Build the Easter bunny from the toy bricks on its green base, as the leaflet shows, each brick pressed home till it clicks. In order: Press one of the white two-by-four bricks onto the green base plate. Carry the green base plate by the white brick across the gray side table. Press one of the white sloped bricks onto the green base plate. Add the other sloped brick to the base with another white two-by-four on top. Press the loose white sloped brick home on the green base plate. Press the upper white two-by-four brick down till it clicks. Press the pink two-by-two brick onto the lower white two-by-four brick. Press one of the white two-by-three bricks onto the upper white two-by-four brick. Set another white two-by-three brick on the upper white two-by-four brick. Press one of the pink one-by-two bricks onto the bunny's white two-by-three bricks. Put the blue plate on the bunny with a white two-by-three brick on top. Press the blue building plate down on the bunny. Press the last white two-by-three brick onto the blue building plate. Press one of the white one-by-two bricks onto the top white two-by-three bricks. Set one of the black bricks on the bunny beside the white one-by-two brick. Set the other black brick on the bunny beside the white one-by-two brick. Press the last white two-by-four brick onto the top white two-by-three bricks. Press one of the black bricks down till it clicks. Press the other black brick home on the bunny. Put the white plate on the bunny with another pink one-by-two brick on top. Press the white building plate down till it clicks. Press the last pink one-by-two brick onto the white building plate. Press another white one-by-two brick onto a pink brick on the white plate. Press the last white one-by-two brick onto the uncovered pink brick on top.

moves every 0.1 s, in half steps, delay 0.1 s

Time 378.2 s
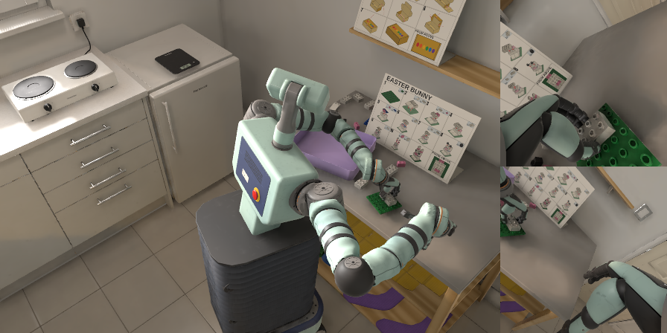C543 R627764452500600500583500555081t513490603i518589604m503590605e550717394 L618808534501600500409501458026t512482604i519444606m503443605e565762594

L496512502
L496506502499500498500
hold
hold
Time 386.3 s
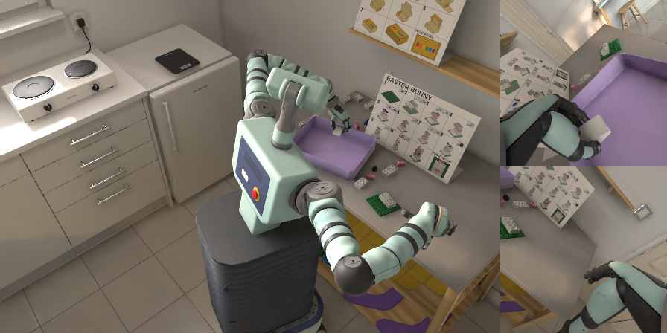C543 R627764452500600500583500555081t513490603i518589604m503590605e550717394 L584793617499600500414499551028t513482604i518442605m503441605e496723648

L529512482
L510508493
hold
hold
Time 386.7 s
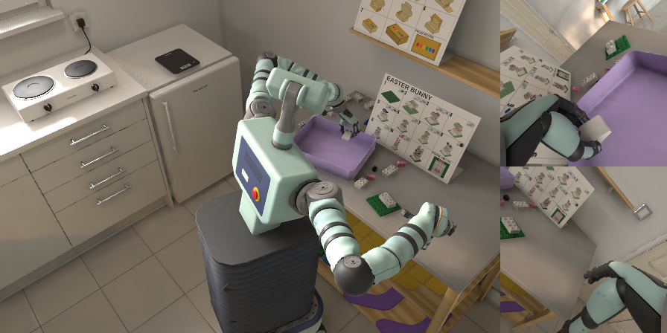C543 R627764452500600500583500555081t513490603i518589604m503590605e550717394 L590795614500600500413500549028t513482604i518442605m503441605e506726648

hold
B499501497
B496503490
B492507479
B488511467
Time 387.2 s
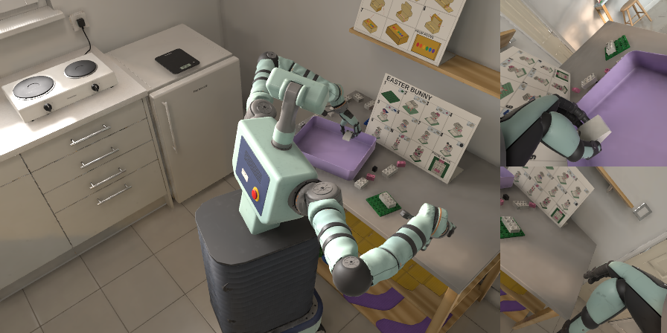C543 R626765451500600500584500554081t513490603i518589604m503590605e548717393 L591796613500600500414500551028t513482604i518442605m503441605e507726648

B484515457
B481518448
B478521440
B476523434
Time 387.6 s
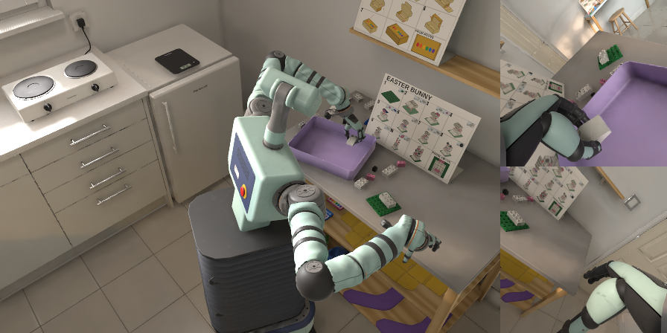C543 R608764438500600500590500543081t513490603i518589604m503590605e523717391 L595795603500600500421500561028t513482604i518442605m503441605e516726649

B475525429
B474526426
B473526424
Lt502489498i499507499 B473526424
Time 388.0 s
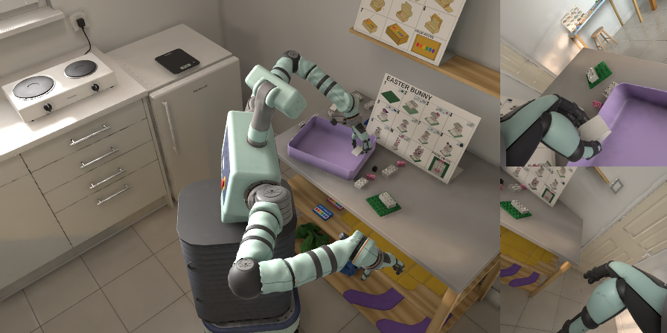C543 R576764422500600500598500522081t513490603i518589604m503590605e483717395 L598795586500600500436500577028t513482604i518442605m503441605e531726648

B474526427
B475524431
B477522437
B480519444
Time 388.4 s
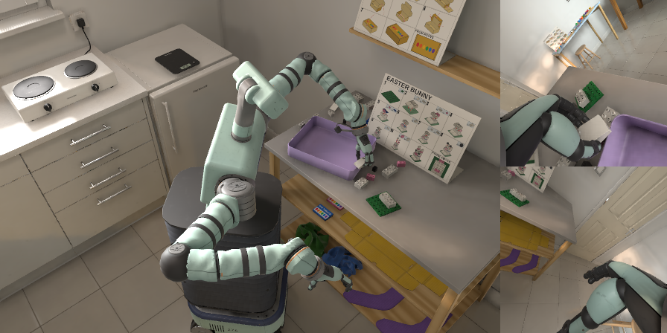C543 R538764414500600500600500500081t513490603i518589604m503590605e442717408 L597795568500600500455500590028t514482604i517442605m503442605e547726644

B483516453
B486513462
B490509472
B494505484
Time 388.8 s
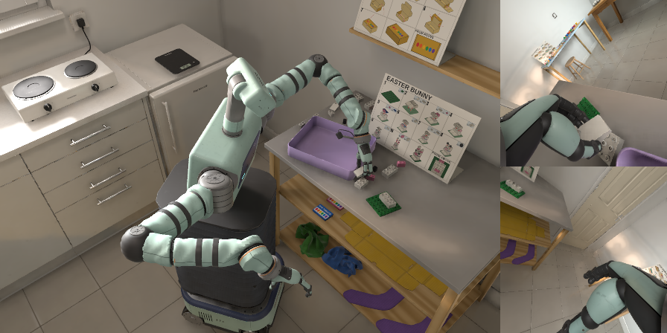C543 R513764413500600500599500484081t513490603i518589604m503590605e417717421 L595795557500600500469500595028t514482604i517442605m503442605e556726639

hold
hold
L504500489500498500500 B500500500
L511502476500496500500
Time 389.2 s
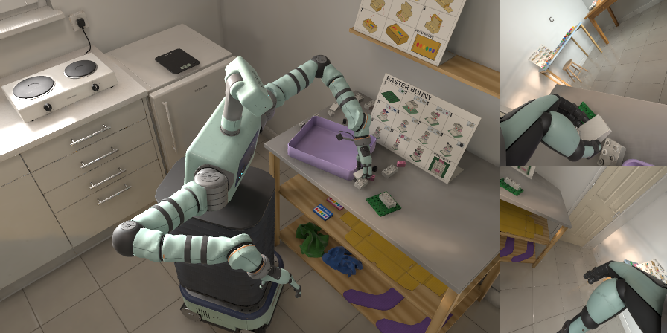C543 R509764413500600500598500482081t513490603i518589604m503590605e413717424 L594796554500600500472500596028t514482604i517442605m503442605e558726638

L525506456500494500500
L537512435500492500500
L545516421501488498500t500489498
L549518416501488498500
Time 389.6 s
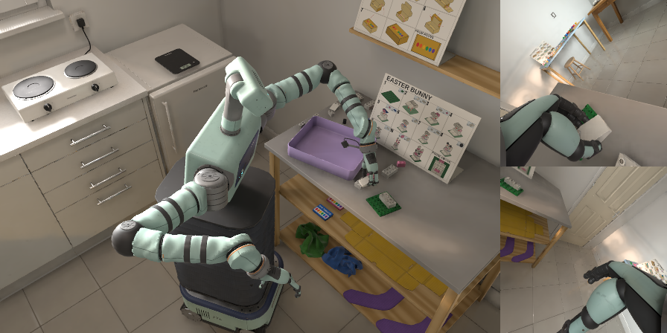C543 R508764413500600500598500481081t513490603i518589604m503590605e412717425 L600798544499600500468499595028t514482604i517442605m503442605e565729629

L543520426501490498500
L532520444499492497500
L516516468499494497500
L507510488
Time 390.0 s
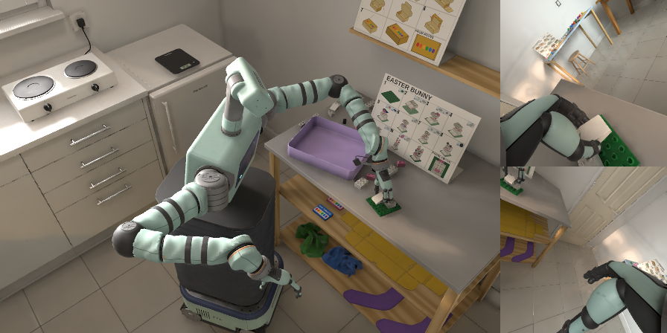C543 R509764413500600500598500482081t513490603i518589604m503590605e412717425 L609803528499600501461498592028t513482604i517442605m503442605e572734612

L503504497
hold
hold
hold
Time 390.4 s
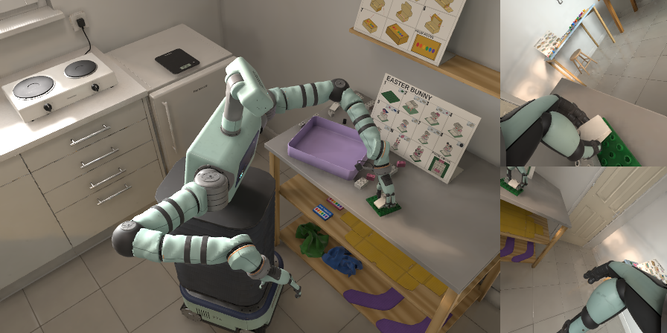C543 R509764413500600500598500482081t513490603i518589604m503590605e412717425 L610805526500600501460499592028t513482604i517442605m503442605e573736610

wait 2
L496496505
Lt499489498
hold
L499498502
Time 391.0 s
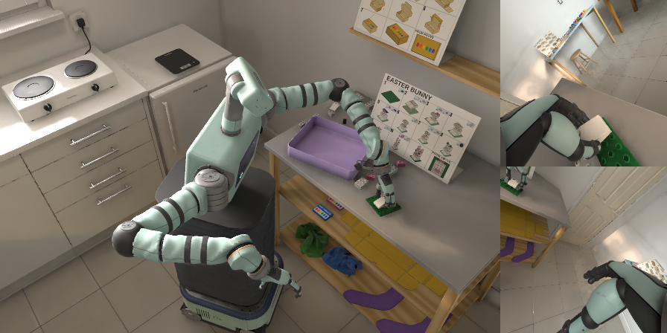C543 R509764413500600500598500482081t513490603i518589604m503590605e412717425 L610805526500600501460499592028t513482605i517442605m503442605e573736610

hold
hold
L499506502500498500500
L501514503
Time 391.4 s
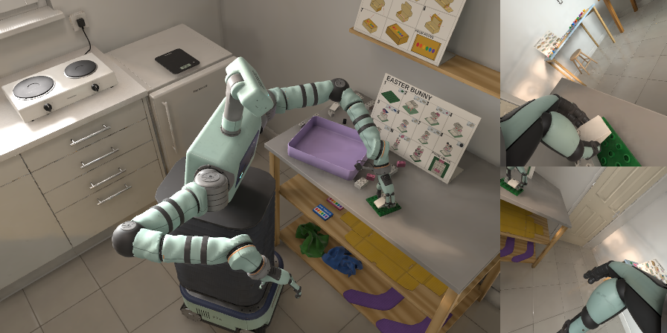C543 R509764413500600500598500482081t513490603i518589604m503590605e412717425 L610805526500600501460499592028t512482605i517442605m503442605e573736610

L501520503502498501500
L501522503e502508488
L501516503
L499508502
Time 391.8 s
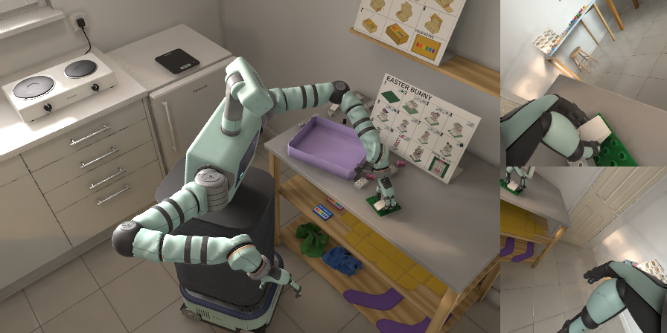C543 R509764413500600500598500482081t513490603i518589604m503590605e412717425 L611810526499600502458498591028t512482605i517442605m503442605e573738609

hold
Lt502489498m500503500
L499500502
hold
Lt501491498i500505499m500502499
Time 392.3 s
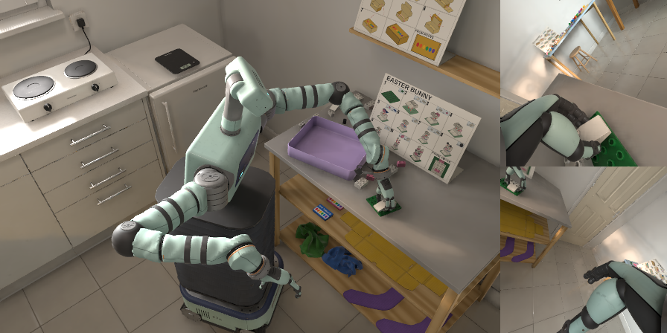C543 R508764413500600500598500482081t513490603i518589604m503590605e412717424 L611811526500600502458498591028t512482605i517442605m503441605e573738608

Lt500497500i500502500m500501500
Lt500501500i500499500m500499500
Lt500501500i500499500m500498500
L499496502t500502500i500498500m500498500
L499474502t500502500i500497500m500497500
L497454503499500497500t500505500i500494500m500495500
L485466511507502481500t500503500
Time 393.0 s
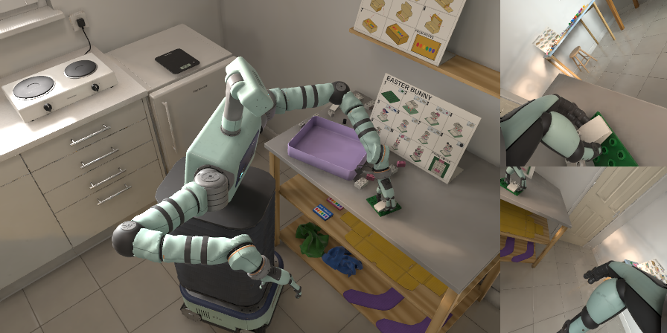C543 R509764413500600500598500482081t513490603i518589604m503590605e412717424 L611809526500600502458498591033t512485605i517440606m503439605e573737609

L474488522516504463500
L471496526519506456500
L475500521517506459500
L487510512510502474500
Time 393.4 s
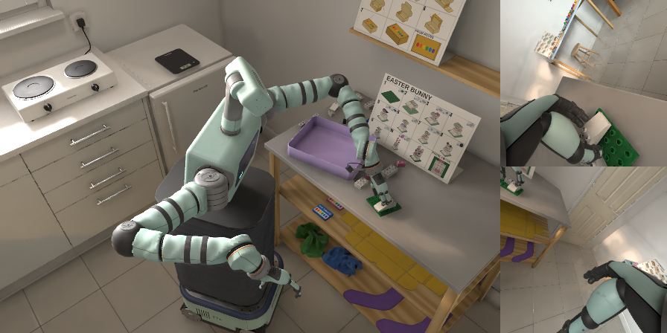C543 R508764413500600500598500482081t513490603i518589604m503590605e412717425 L608805531523597511461499592040t512487605i517435606m503435605e572732613

L496524505
L499528502
L499526502
L500528504
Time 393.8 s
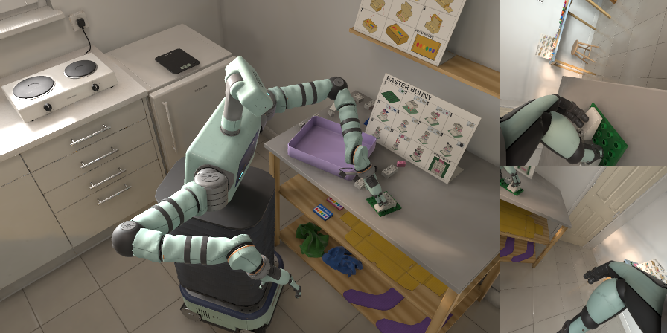C543 R508764413500600500598500482081t513490603i518589604m503590605e412717424 L606809532535593514462501592040t512487605i517436605m503435605e571737614

L502526507
Li502497501m501498501
Li502497501
L504516508
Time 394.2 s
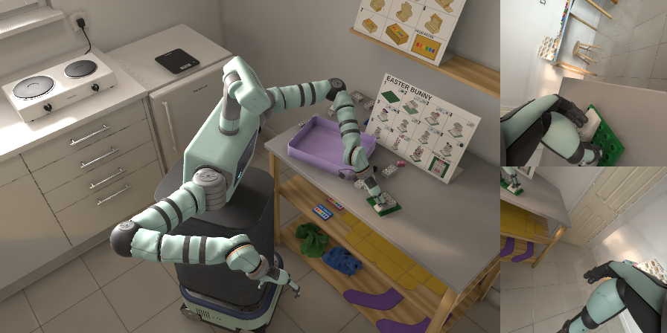C543 R508764413500600500598500482081t513490603i518589604m503590605e413717424 L606810531536593512462503592039t512487605i516436605m503435605e571738614

L504504508i502496501
L502488505i503496501
L502476505i503497501
L499476504i501500500
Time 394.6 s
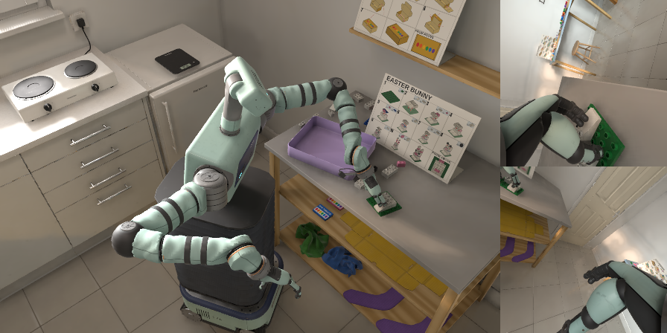C543 R509765413500600500598500482081t513490603i518589604m503590605e413717424 L606809532535593513462501592042t512488605i518433605m504434606e571737614

L495486502i499502500m500501500
hold
hold
hold
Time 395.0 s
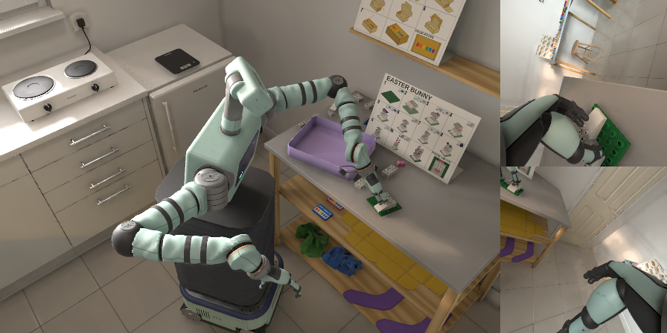C543 R508764413500600500598500482081t513490603i518589604m503590605e412717425 L606806532534593514462500592041t512488605i518434606m504434606e571735614

hold
L499498502
L499498502
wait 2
L500486500t501497500i500504500m499504500
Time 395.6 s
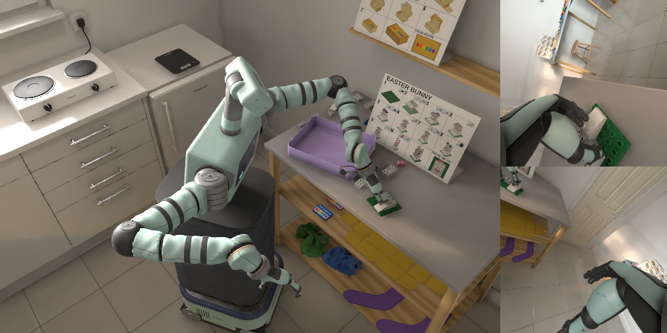C543 R508764413500600500598500482081t513490603i518589604m503590605e412717425 L607806532534593514462500592041t512488605i518434606m504434606e571735614

L499472502t501495500i500506500m499506500
L497456514500496500500t500495500i500506500m500506500
L494448532499492502500t500495500i500506500m500506500e488458521
L492460561498484506500t500495500i500507500m500506500e478462543
